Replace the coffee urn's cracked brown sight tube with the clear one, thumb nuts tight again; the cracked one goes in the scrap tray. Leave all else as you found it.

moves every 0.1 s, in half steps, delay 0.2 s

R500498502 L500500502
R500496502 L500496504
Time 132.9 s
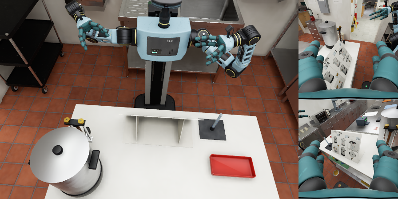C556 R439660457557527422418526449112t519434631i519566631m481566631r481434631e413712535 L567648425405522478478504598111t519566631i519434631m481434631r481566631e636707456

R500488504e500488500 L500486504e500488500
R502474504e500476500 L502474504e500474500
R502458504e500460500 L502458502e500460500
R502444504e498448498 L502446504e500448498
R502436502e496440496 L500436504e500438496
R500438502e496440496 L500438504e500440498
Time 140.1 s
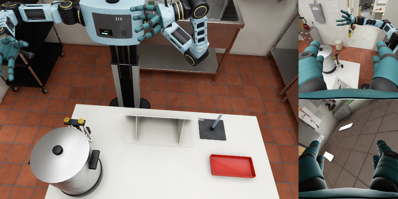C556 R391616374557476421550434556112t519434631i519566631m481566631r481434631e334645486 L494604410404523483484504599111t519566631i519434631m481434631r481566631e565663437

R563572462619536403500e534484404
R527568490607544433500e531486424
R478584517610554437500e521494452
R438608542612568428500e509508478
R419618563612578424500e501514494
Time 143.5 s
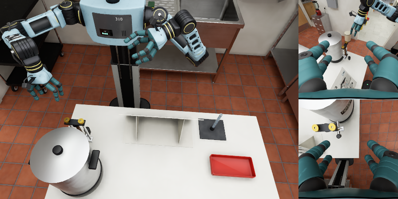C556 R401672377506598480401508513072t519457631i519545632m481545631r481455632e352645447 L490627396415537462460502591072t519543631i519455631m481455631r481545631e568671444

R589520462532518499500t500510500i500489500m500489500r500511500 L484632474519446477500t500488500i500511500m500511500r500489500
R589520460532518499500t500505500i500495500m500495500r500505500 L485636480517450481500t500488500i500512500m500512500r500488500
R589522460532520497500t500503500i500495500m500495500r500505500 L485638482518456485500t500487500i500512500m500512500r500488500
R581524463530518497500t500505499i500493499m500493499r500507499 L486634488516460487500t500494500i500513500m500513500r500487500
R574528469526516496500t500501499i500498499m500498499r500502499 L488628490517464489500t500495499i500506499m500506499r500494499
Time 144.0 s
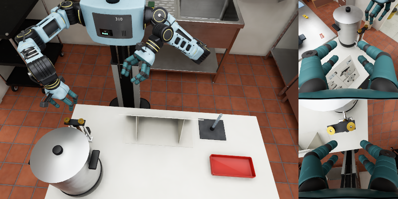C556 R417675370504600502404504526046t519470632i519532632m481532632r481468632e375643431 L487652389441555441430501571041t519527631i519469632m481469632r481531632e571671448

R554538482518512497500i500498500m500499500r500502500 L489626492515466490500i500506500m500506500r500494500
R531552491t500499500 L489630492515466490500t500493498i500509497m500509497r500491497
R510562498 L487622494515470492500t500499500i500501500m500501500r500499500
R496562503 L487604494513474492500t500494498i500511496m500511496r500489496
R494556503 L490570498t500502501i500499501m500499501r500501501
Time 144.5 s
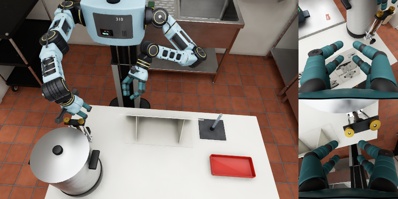C556 R432684364507598520407500536040t519472631i519528631m481529631r481472631e403641425 L485682385464567435413500549015t519515630i519484630m481484630r481516630e568678449

R495548505 L494538499504490497500i500498501m500498501r500502501
R499534504
hold
hold
hold
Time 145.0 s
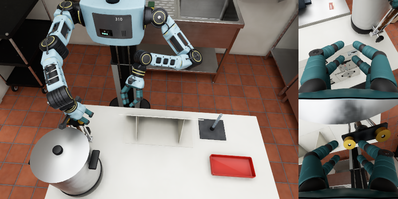C556 R432694364508598519407500537040t519472631i519528631m481529631r481472631e401647425 L484694384472570435408500540017t519517631i519484631m481484631r481516631e564684449

hold
hold
hold
R497498507 L499498504
R497498509
hold
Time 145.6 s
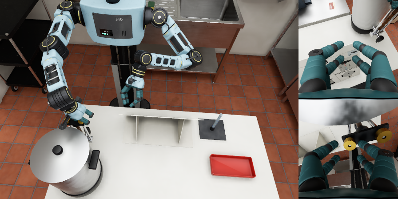C556 R432695363508598519407500537040t519472631i519528631m481529631r481472631e401648425 L484694384472571435408500540017t519517631i519483631m481483631r481517631e564684449

R497500507 L497498505
hold
hold
hold
R497498507
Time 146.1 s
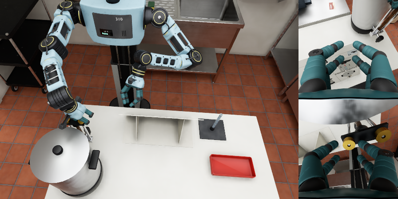C556 R431695364508598519407500537040t519472631i519528631m481529631r481472631e400648425 L484694385472570435408500540017t519517631i519483631m481483631r481517631e564684449

R495496509
hold
hold
hold
hold
Rt500505501i500493500m500493500r500507500
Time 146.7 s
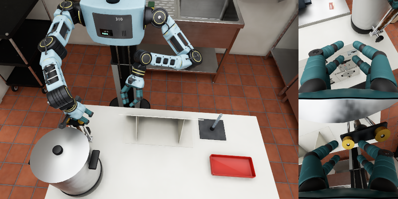C556 R431694364508598519407500537040t519472631i519528631m481529631r481472631e399648425 L484694385472570435408500540017t519517631i519483631m481483631r481517631e564684449

Rt500511501i500487500m500487500r500513500
R499498504500498500500t500512500m500488500
R499498504500496500500t500512496i500482494m500482494r500518494
R497498505500494500500t500524488i500464479m500465480r500536479
R497500505500492500500t500531481i500454466m500459469r500541468
R497498505500488500500t500528484i500458471m500472479r500528479
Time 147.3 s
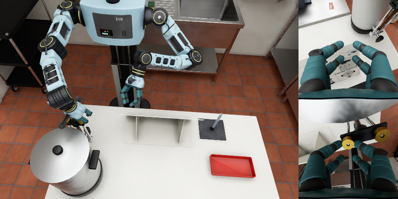C556 R431694364507598519407500536020t519482631i519518632m481515630r481486631e399648425 L484694385472571435408500540017t519517631i519483631m481483631r481517631e564684449

R495498505500480500500t500528486i500458472m500473481r500527481
R493498505500456500500t500527486i500459472r500526481
R489498506500430498500
R484498504500398498500t500526487i500460474m500474482r500526482
R480498501500372500500r500525482e520486501 Le498500498
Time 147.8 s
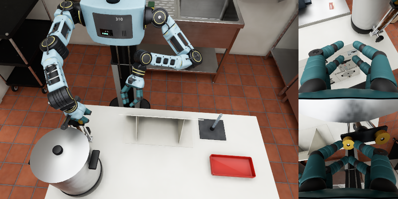C556 R431694364505598521403500524017t519484630i519517631m481505626r481496626e401648425 L484694385472570435408500540017t519517631i519483631m481483631r481517631e564684449

R479498497500354500500t500525487m500475483r500525483
R481498493500346500500i500461475
R484498490500344500500
R486498488500344500500
R492498485500344500500t500525488m500476484r500524484e452494501 Le498500498
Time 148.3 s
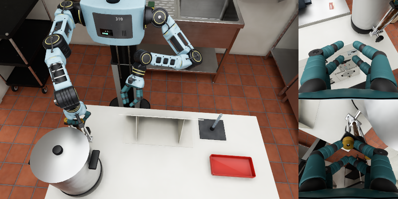C556 R427694364488598517419500441017t519484630i519517631m481506626r481496626e404646425 L484694385472570435408500540017t519517631i519483631m481483631r481517631e564684449

R495498483500344500500
R500498484500344498500
R504498485502344498500t500524488i500462476r500523484
R508498487502344500500t500524489i500463477m500477485r500522485
R513498490500344500500t500523489e456498507
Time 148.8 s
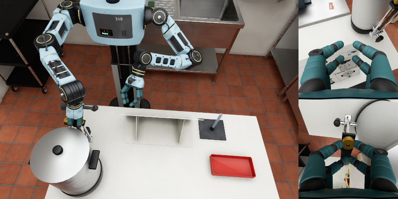C556 R425694360479598498507500400017t519483630i519517631m481506627r481496627e394645426 L483694385472571435408500540017t519517631i519483631m481483631r481517631e564684449

R517498493500344500500i500463478m500478486e457500511 L501498504
R518498497500344500500e463502510 Le494506501
R518498501500344500500e469510509
R519498505500344500500e479512505
R518498511500344500500t500522490i500464478r500521486e486512504
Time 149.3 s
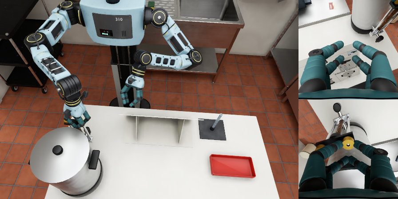C556 R428694356494598480596500473017t519483630i519517631m481506627r481496627e384645428 L484694385472570435408500540017t519517631i519483631m481483631r481517631e564684449

R517498516500344500500e500508498
R513498518500344500500
R509498521500344500500
R506498523500344500500
R502498524500352500500
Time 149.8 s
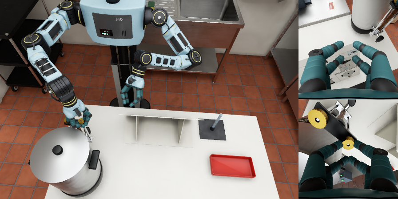C556 R433694357515598486567500574017t519483630i519517631m481506627r481496627e381647428 L484694385472571435408500540017t519517631i519483631m481483631r481517631e564684449

R499498518500394500500
R498498512500442500500
R497498507500478500500
hold
hold
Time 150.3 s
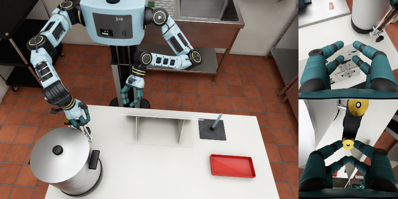C556 R434694361521598504484500599017t519483630i519517631m481506627r481496627e386648427 L484694385472571435408500540017t519517631i519483631m481483631r481517631e564684449

hold
hold
R499496504500506500500t500512496i500480492m500489494r500511494
R498494502500516500500t500499500i500499500m500501500r500501500
R498490498500542500500t500498500i500502500m500502500r500498500e490492502
R497484494500570500500t500496500i500504500m500503500r500496500e483488505
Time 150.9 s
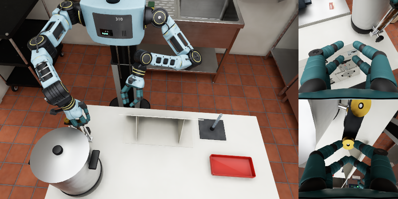C556 R434694361521598504482500598018t519483630i519517631m481506627r481496627e387648427 L484694385472570435408500540017t519517631i519483631m481483631r481517631e564684449

R495478491498602500500t500494499i500506499m500510501r500488501
R494476489500624500500t500493500i500506499m500512503r500486503
R490480487500636500500t500497500i500504500m500512503r500487503
R490486489500642500500i500501500m500508502r500491502e492488503
R487494492500644500500m500505501e496486503
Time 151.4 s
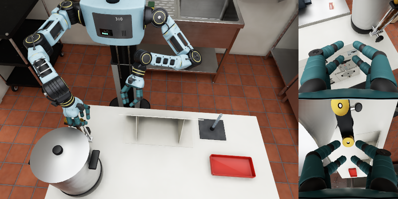C556 R433691359519598493533500594032t519476630i519523631m481515628r481485628e383646428 L484694385472570435408500540017t519517631i519483631m481483631r481517631e564684449

R485496494500644500500m500503501r500497501e508486499
R481498497500644498500m500502501r500498501e517488493
R482498501498644500500e522490497
R481498505498644500500e531492491
R481498509498644500500e537492490
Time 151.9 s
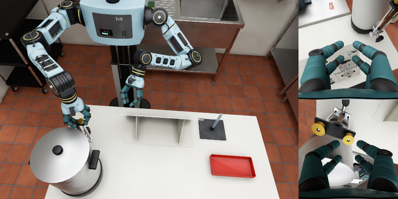C556 R430690356504598480598500521034t519475630i519525631m481524631r481476631e382644428 L484694385472571435408500540017t519517631i519483631m481483631r481517631e564685449

R484498513500644500500e547496489
R486498514500644500500e551498490
R489500518500644500500e555498490
R491500520498644500500
R493502521498644502500
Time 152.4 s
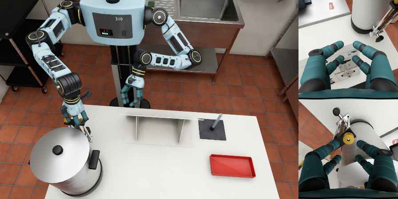C556 R426689357485598486569500427034t519475630i519525631m481524631r481476631e389642427 L484694385472571435408500540017t519517631i519483631m481483631r481517631e564684449

R497504523500642502500
R502514524500642500500
R505520521500642500500
R509522519498644500500
R511520519500644502500
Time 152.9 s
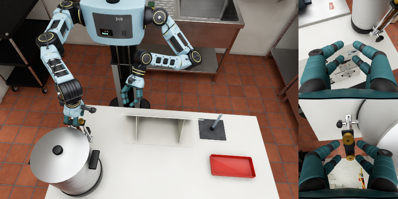C556 R425690361480598506473501404034t519475630i519525631m481524631r481476631e399643425 L484694385472571435408500540017t519517631i519483631m481483631r481517631e564684449

R515512516500644502500
R514506514500644502500e504502499 Le498500498
R515502508498642500500
R513498504498636500500
R509498505500598500500
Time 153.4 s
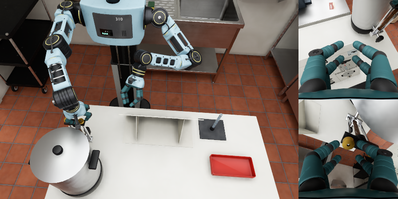C556 R429694364495598521404500474034t519475630i519525631m481524631r481476631e405646425 L484694385472571435408500540017t519517631i519483631m481483631r481517631e564684449

R505498505
hold
R501500504500504498500
hold
hold
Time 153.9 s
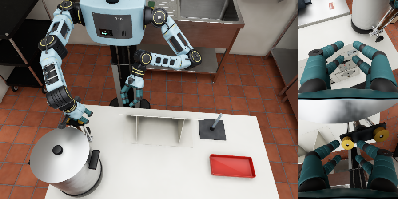C556 R431694364507598520407500536034t519475630i519525631m481524631r481476631e400647425 L484694385472571435408500540017t519517631i519483631m481483631r481517631e564684449

R497498507500500500500
hold
hold
hold
R499500504500498500500t499510501i500495500m500495500r500505500
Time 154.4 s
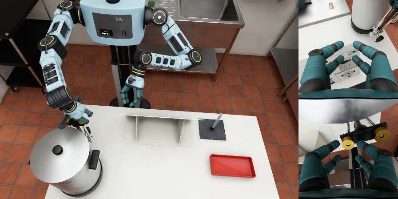C556 R431694364508598520407500536034t519475630i519525631m481524631r481476631e400647425 L484694385472571435408500540017t519517631i519483631m481483631r481517631e564684449

R499500504498496500500
R499500504498494500500t500505500i500495500m500495500r500505500
R497500507500494500500t500500499i500495500m500495500r500505500
R495500507500488500500t500502499i500499500m500498500r500502500
R495498507500480500500t500518493i500478491m500478490r500522490
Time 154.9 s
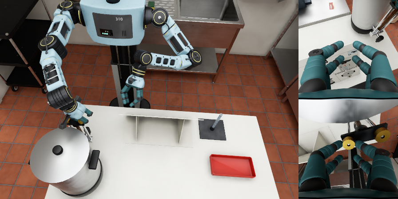C556 R431694364507598519406500534022t519482631i519520631m481519631r481481631e400647425 L484694385472571435408500540017t519517631i519483631m481483631r481517631e564684449

R493498507500456500500t500532483i500459474m500460473r500540473
R489498506500432500500t500540472i500450455m500454457r500546457
R483498505500398500500t500535477i500453462m500467471r500533471
R480498503500372500500t500531481i500456467m500471477r500529477
R478498499500354500500t500529483i500458470m500473479r500527479
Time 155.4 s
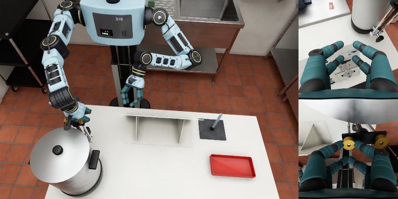C556 R431694364503598521401500513017t519485630i519518631m481505626r481495626e402647425 L484694385472571435408500540017t519517631i519483631m481483631r481517631e564684449

R479498493500346500500t500528484i500459472m500474481r500526481e488490500 Le498500498
R482498489500344500500t500528485i500460473r500525482
R484498486500344500500m500475482
R489498483500344500500t500527485i500461474
R493498483500344500500t500527486m500476483r500524483
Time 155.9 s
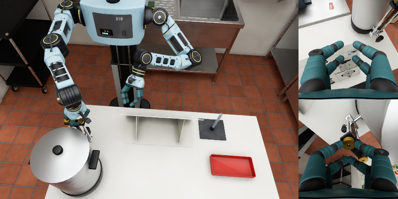C556 R427694363484598513435500424017t519485630i519518631m481505626r481495626e402645425 L484694385472570435408500540017t519517631i519483631m481483631r481517631e564684449

R499498482500344500500i500461475e446496506
R504498483502344500500e447494510
R510498484502344500500e453494509
R512498488502344498500t499526486i500462475m500477484r500523484e453498509
R517498491502344498500t499526487i500463477m500477485r500523485
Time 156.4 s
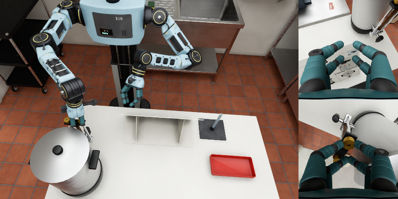C556 R426694358481598490550500413017t519485630i519518631m481505626r481495626e392645426 L484694385472571435408500540017t519517631i519483631m481483631r481517631e564684449

R519498495500346498500
R520498501500346500500
R521498505500344500500t500525487m500478485r500522485
R520498509500344500500t501524488i500464478m500479486r500521486e488510502
R518498513500344500500i500465479e498508500
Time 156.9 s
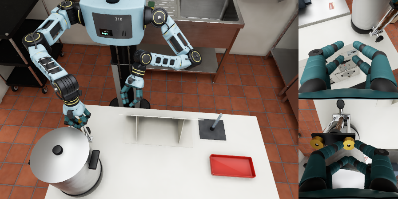C556 R430694356501598480600500506017t518485630i519518631m481505626r481495626e383645428 L483694385472571435408500540017t519517631i519483631m481483631r481517631e564684449

R515496518500344500500m500480487r500520487e508506497
R512498523500344500500e521504493
R508498525500344500500
R504498526500352498500
R501498520500394498500
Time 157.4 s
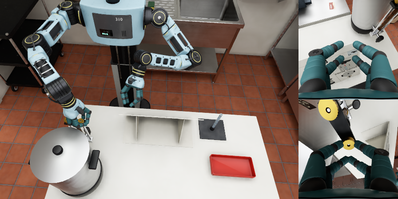C556 R433694358518598490549500587017t519484630i519518631m481505626r481495626e382647428 L484694385472571435408500540017t519517631i519483631m481483631r481517631e564684449

R498498514500442500500
R498498510500478500500
hold
hold
hold
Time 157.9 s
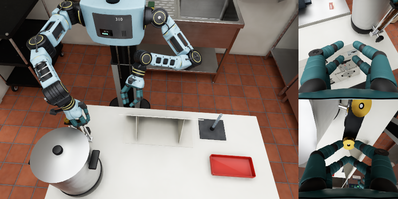C556 R434694361521598504481500598017t519484630i519518631m481505626r481495626e387647427 L484694385472571435408500540017t519517631i519483631m481483631r481517631e564684449

R499496506500508502500t500512495i501481491m500489494r500511494
R499494504500518502500t500501500i500501500m500499500r500499500
R498490500500544502500t500498500i500502500m500502500r500498500
R497484496500572500500t500497500i500504500m500504500r500496500
R495478493500602500500t500494500i500507500m500510502r500490502e477490508
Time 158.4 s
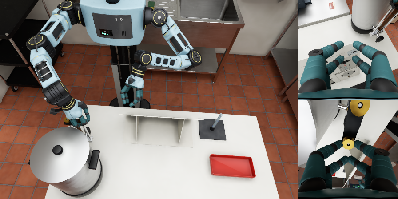C556 R434694361521598503486500599021t519482631i519519631m481506627r481493627e386647427 L484694385472571435408500540017t519517631i519483631m481483631r481517631e564684449

R492476489500624500500t499493500i500506500m500513503r500488503e477484508
R490480487500638500500t499496500i500502500m500512503r500488503e484484504
R488486488500642500500m500509502r500491502e489484506
R486494490500644500500m500506502r500494502
R485496492500644500500
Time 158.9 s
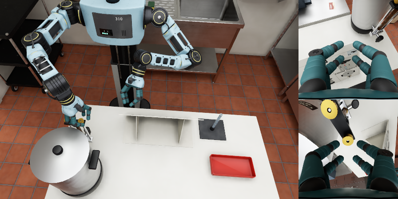C556 R433690358516598488559500580034t518475631i519525631m481519629r481480629e382645428 L484694385472570435408500540017t519517631i519483631m481483631r481517631e564684449

R484498498498644500500r500498501
R482498501498644500500e522490497
R481498505498644500500m500501500e528488496
R481500507500644500500e541490492
R484498513500644500500e545494491
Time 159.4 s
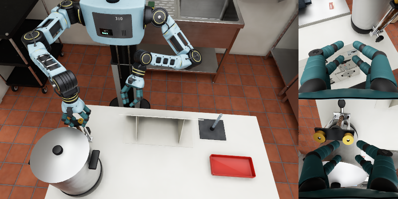C556 R429689356498598480600500491034t518475631i519525631m481524631r481476631e383643428 L484694385472571435408500540017t519517631i519483631m481483631r481517631e564684449

R486498514500644500500e549494492
R489498518498644500500
R491498520498644500500
R493502523498644500500
R497506523500642500500
